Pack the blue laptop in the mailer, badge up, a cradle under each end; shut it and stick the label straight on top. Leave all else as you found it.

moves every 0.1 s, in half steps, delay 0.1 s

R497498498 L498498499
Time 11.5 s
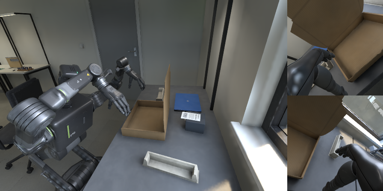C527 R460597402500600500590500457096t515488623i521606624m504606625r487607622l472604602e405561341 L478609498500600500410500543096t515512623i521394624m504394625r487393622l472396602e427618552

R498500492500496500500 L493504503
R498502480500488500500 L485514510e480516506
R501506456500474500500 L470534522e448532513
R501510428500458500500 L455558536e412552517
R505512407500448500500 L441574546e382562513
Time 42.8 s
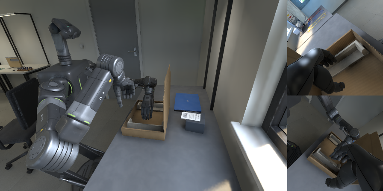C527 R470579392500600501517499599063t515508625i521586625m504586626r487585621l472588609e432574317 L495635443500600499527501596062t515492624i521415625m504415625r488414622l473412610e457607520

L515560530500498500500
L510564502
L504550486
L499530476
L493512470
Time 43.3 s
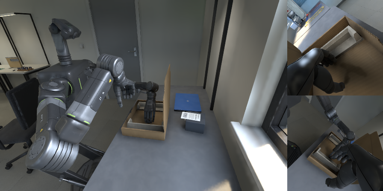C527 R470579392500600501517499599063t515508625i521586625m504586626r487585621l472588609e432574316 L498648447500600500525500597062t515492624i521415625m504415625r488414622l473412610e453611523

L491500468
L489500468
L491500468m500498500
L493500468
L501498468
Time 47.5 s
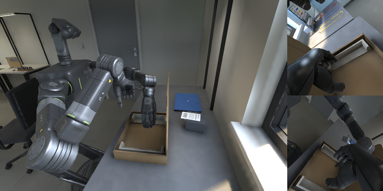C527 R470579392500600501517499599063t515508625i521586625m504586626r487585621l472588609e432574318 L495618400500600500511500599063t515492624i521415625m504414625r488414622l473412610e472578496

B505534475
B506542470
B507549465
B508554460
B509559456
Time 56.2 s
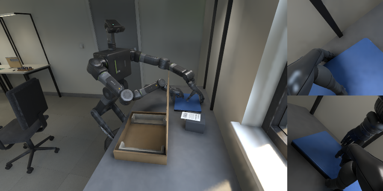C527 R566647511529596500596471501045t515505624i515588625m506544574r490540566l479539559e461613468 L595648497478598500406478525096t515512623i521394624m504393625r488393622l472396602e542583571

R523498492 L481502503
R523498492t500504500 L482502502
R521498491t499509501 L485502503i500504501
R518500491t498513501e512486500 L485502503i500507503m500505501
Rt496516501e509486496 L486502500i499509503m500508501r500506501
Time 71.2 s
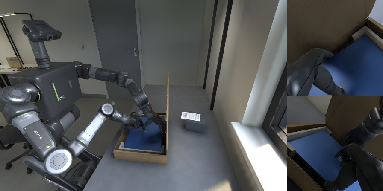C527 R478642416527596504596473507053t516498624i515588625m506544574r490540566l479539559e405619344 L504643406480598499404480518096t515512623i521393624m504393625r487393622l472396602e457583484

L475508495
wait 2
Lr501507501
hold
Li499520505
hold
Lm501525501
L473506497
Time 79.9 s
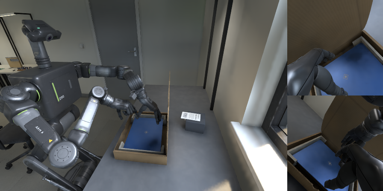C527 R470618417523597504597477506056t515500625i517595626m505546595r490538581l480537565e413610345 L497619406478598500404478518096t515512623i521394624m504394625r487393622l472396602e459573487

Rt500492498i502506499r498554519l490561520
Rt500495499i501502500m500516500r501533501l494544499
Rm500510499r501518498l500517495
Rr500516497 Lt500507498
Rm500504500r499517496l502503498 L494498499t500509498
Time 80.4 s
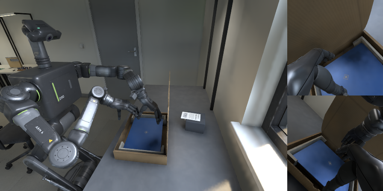C527 R469618417523597504597477506096t515488623i521606624m504602625r488596624l470601604e413610345 L498619406478598500404479518096t515506624i521394624m504394625r487393622l472396602e459573487

Rr499517496 Lt500511497
R500498492502504500500t500505501i500495501m500493500r499503498l500496502 L495492505500500498500t500496500i500505501m500505500r500505500l500504502
R499498474510510500500t500510501i500490501m500487500r499495498l500491504 L495480515498500490500t501491499i500510501m500511500r500511500l501508504
R497500445521518502500t500515501i500488501m500488500r498493498l500489505 L499460535496500480500t499493499i500512501m500512500r500511500l501508504
R494498418535530501500t500514500i500492499m500488500r499490499l499495502 L503434556495500466500t499496499i500512500m500512500r500511500
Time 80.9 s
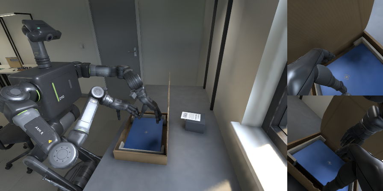C527 R469618415523597506597477503092t515493624i521600626m504599625r489599622l473596606e412611344 L498618407480598499404481518086t516501625i521400625m504399625r487398622l472400604e459572488

R496490399545540501500t500507500i500491499m500495500r500495500l499497501e422520434 L503416567494500458500i500510500m500511500r500511500l500507503
R504480389551548498500t500506500i500496500m500495500r500494500e418516435 L502408569492500451500t500499498i500504500m500505500r500504500l500506502
R518470394551548492500i500495500m500496500r500496500e427512449 L500412559492500451500i500503500m500504500r500504500
R529462402551548488500t500509500i500498500m500498500 L502418549492498451500m500501500r500503500l500503501
R537456411547548482500t500501500i500499500m500499500l500503499 L504424538492498451500t500488500i500507500m500504500
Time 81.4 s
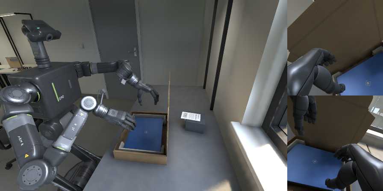C527 R470615394528591531593482467067t515506624i521588625m504589625r488588621l473586610e394616329 L500601421513599494403513518068t515495624i521412625m504413625r487411622l473410609e457566509

R543452418545548479500i500499500m500499500 L504430530492500451500t500499500i500501500m500501500e487486537
R548450423544548475500 L508434519492500451500t500489500i500506500m500504500e490488531
R553446426541548469500l499503499 L512434510492500451500t500504500i500498500m500499500
R557444429538548466500 L518438498492498449500t500503500i500498500
R564442432535548460500 L526440489491498447500
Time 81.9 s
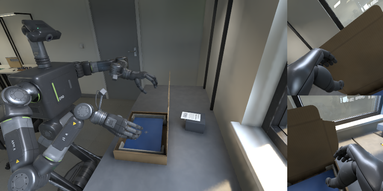C527 R484602371563563546564491424062t515508624i521586625m504586625r488586621l473587610e387621330 L504581428557581487420558515054t515486625i521418626m504416625r487414622l473412609e455563518

R565446436533548459500e528526558 L535446479492498449500
R564448440528548456500e533524565 L544448473492500451500
R553454451521542461500e535518562 L541458471493500456500
R538468468513530471500 L530470478495500466500
R523478481507518482500 L515480485498500478500
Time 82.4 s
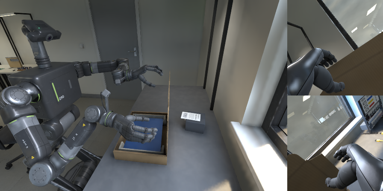C527 R501588355593526526528499404062t515508624i521586625m504586625r488586621l473586610e393627343 L514566423585550483451587509062t515492625i521415625m504414625r487414622l473412609e456566513

R509488494502508491500 L505490493498500490500
hold
R496498503
hold
L500498502
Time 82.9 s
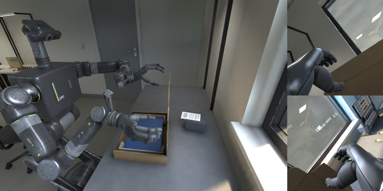C527 R504585352597517519519500402062t515508624i521586625m504586625r488586621l473586610e396627348 L517564421590541483460591508062t515492625i521415625m504414625r487414622l473412609e457567511

L506498501
L514498499e501494496
L529500494e504494487
L545502491e505496483
L547512493
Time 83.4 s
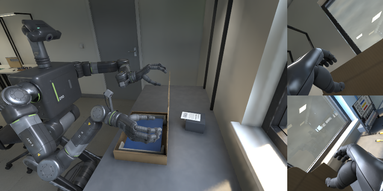C527 R504585352597517519520500402062t515508624i521586625m504586625r488586621l473586610e396627348 L520564420590541483460591507062t515492625i521415625m504414625r487414622l473412609e457566510

L536522495500500502500
L518532496
L506534499500500498500
L494528501499500494500
L488516502498500490500
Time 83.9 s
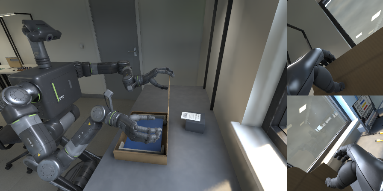C527 R504585352597517519520500402062t515508624i521586625m504586625r488586621l473586610e396627348 L528569419589542483459591508062t515492625i521415625m504414625r487414622l473412609e458570507

L486512503497500484500e498516500
L487510505495500476500e499520494
L491510504494500469500l500503500e498528492
L496510501493500463500i500503500e497536486
L504512499492500461500l500504501e499534476
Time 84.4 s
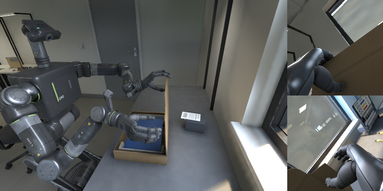C527 R504585352597517519520500402062t515508624i521586625m504586625r488586621l473586610e396627348 L526572419595525482475597505064t515492625i521412625m504414625r487414622l473409609e457574507

L508514498492500461500i500504500e500532469
L512520500493500463500r500501499l500504501e499532465
L512524500493500467500t501497500i500503500m500501500r500500499l500502501e499532464
L504530501496498478500t501494500i500505500m500502500e496528472
L492534502t501494500r500501500e495522487
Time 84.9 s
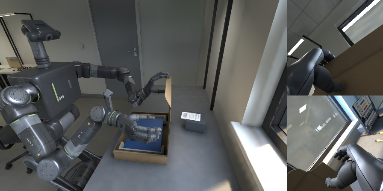C527 R504585352597517519520500402062t515508624i521586625m504586625r488586621l473586610e396627348 L527573419598495481505600499062t515490624i521412625m504414625r487412622l472411609e457581501

L480536504501500504500t500499500i499506500r500501500l500501500
L475542505503500516500t500502500i499506501m500502500r500501500l500501500
L473542505504500522500t500507500i500507501m500501500r500506500l500503501
L475540505505500524500i500508501r500507500l500504501
L476536505505500524500i500509501r501508500l500505501
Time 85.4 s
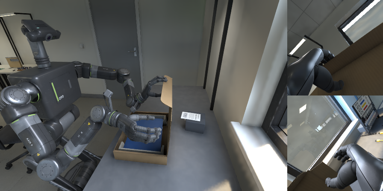C527 R504585352597517519520500402062t515508624i521586625m504586625r488586621l473586610e395627348 L523580420598499482501600500063t515488624i521408625m504411626r487409621l472409608e456584502

L479532506505500524500i500509500m500506499r501509500l500503501
L482526504502500520500i500509500l500503501
L484518503503500514500i500509500m500507499r500507500l500501500
L473500505502500510500i500509500m500507499r500506500l500499500e499492515
L457482509i500509500m500507499e500486520
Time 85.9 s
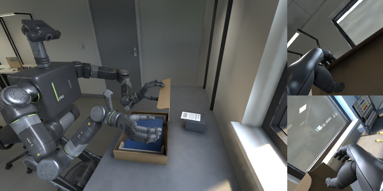C527 R504585352597517519520500402062t515508624i521586625m504586625r488586621l473586610e395627348 L518585421597514482486599502065t515492624i521412625m504412625r488414621l472413610e455585506

L437464513m500506499e499484525
L424456519498500502500r501502500e497486527
L429458531492498510500m500502500r501500501l500498499e494490530
R494496499 L445472544484496520500i500502500m500498501r500497500e490496533
R494494499 L474490554472494532500i500499500m500496501r499496500
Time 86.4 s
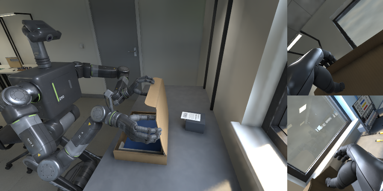C527 R504585352597517519520500402062t515508624i521586625m504586625r488586621l473586610e396628348 L505579424597518481482598502058t515492624i521420625m504419624r488419621l472412610e454582512

R494494499 L500506563459492541500i500496500
R496496499 L520512561450492545500i500495500r500498500l499497499
R497498496 L527512554447492541500i500496500e483516528
R499498496 L530510547444492536500e486512521
L533508544441490532500e485514519
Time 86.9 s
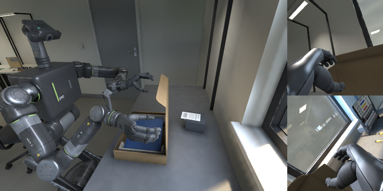C527 R503584351597517519520500402062t515508624i521586625m504586625r488586621l473586610e395627347 L503580438587543475451581467061t515492624i521416625m504415625r488414622l473413610e450586521

R500498500 L537508542438490527500i500499500e484520520
R500500500 L539508543437492521500e480522522
R500502502 L542508547435492513500e476524525
L545508550434492509500e475524527
R499498504 L548512556433490503500e471526530
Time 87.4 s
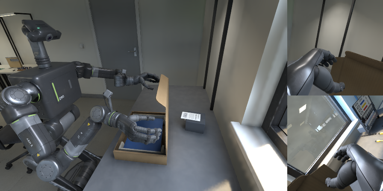C527 R504585351597517519520500402062t515508624i521586625m504586625r488586621l473586610e395627347 L513583449580543457441540430062t515492624i521415625m504415625r488414622l473413610e445590527

R499500504 L548514558436492498500
R499498504 L540510549450494496500e469532518
L526506536467496496500e475534507
R496498501 L512502518483496497500e486524501
Le496512499
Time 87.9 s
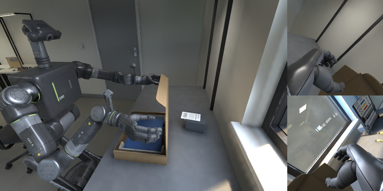C527 R504585352597517519520500402062t515508624i521586625m504586625r488586621l473586610e395627348 L524585460582521447445504417062t515492624i521415625m504415625r488414622l473413610e438598532

L498496500
L498496500500500500500
hold
L498498498
R498498500
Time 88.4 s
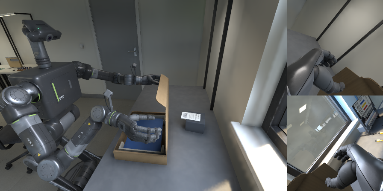C527 R504585352597517519520500402062t515508624i521586625m504586625r488586621l473586610e395628348 L525585462583517447446500416062t515492624i521415625m504415625r488414622l473413610e437599532

hold
L497498496
hold
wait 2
R500498500 L499496496
R507498503 L505498493500502500500
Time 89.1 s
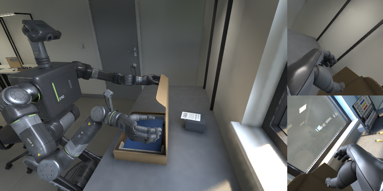C527 R504585352597517519520500402062t515508624i521586625m504586625r488586621l473586610e395628348 L525585461583517447446500416062t515492624i521415625m504415625r488414622l473413610e437599532

R524498505500498500500 L521498484500504500500
R540498508500496500500 L538496474500506500500
R546496513500496500500 L538496466
R539496523e529484515 L527496462500502500500
R525496532 L510496459
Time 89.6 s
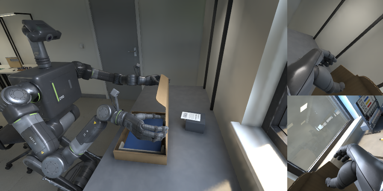C527 R511585354596517521522500402062t515508624i521586625m504586625r488586621l473586610e400626350 L531585456581518444443500418062t515492624i521415625m504415625r488414622l473413610e441599527

R511496536 L496496460e516500470
R500496531e511500514 L490498469
R496498521500504500500e507496503 L488496480500496498500
R491498514502512500500l500502499e510492500 L485498487500488500500l499500500
R488498513502520500500e515488505 L481498487500480500500l499499500
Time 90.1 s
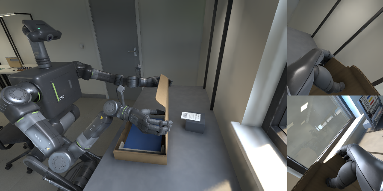C527 R515585361596518520521499402063t515508624i521587625m504586625r488587621l473588610e404624354 L532585449582517445444500417063t515492624i521413625m504415625r488414622l473411609e444600520

R487500515502532500500l499501499e527482511 L481498487500468500500i500502500
R485500517500540498500i501497500r500497501l499501500e536476519 L479498486500460498500i500503500e514524418
R482500522502540498500l499502499e535482532 L474500483498460500500i500504500r500503500l500500499e507534411
R478500523502532500500r500495500 L470500482498468500500i500505501l500500499e498538417
R471500526504518499500i500495500l499503498 L464500483498480500500i500506501r500504500l500500499e488536441
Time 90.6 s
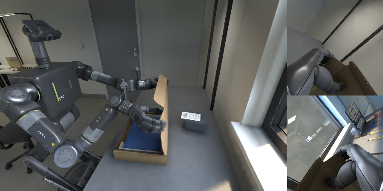C527 R512585362598517497497499400063t515508624i521588625m504586625r488589622l473588610e410620357 L529585449592517466465500406064t515492624i521411625m504415625r488411622l472410609e446604506

R465500529504506499500r499494500l499502499 L458500482496494501500i500507501r500505500l500500499e480540461
R461500530506492499500i500494501r499493500l499503498 L452500483494508501500i500509500r500506500l500500499e473540485
R460502526506482499500i500494501 L453502487492518500500i500509500l499498498e470536512
R462504522508474498500r500493499l499503499 L456502493492526500500r500505499l499497498
R461504520507470496500 L456502495492530500500l499494497
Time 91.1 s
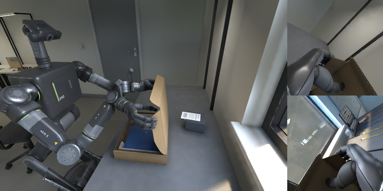C527 R504585368598516492491503400062t515508624i521585625m504586625r487588622l473587610e408623359 L519586446594517470471496405062t515492624i521416625m504415625r488412622l473413610e441614500

R459506520507466496500i499498500e448530474 L454506495492534500500r500506499l498493496
R457508521507466496500t500498500i499501500m500502500r501495500l500503499e444528473 L454508495491536498500t500502500i499500500m500498500r500504500l499493497
R455512519509466494500t500497500i499503500m500503500r501497500l500504499 L451510498491534498500t500503500i499498501m500497500r500502500l500498499
R453516518509468494500i500503500 L447514500489532498500l501501501
R450520514509472494500m500501500 L447520502489526498500i500500501l501503502
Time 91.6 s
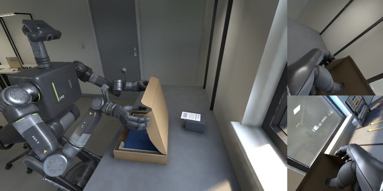C527 R494587373597513519518509402065t515507624i521586626m504589625r487588621l473588610e395629352 L508588445583513445446491416066t515493624i521413626m504411625r487412621l471406607e433618514

R447524513507478495500 L446526505491522498500i500502500l501503501
R447528513507480493500l500501500e426516468 L446530505491520498500l500501500e437526543
R448528515507482493500i499499500e426510468 L446530505491520496500m500503500e427534535
R458522513507486495500m499498500 L456524503491516498500e437530523
R471514510505490497500m499497500 L469514500496510499500i499504500r500503501e456518515
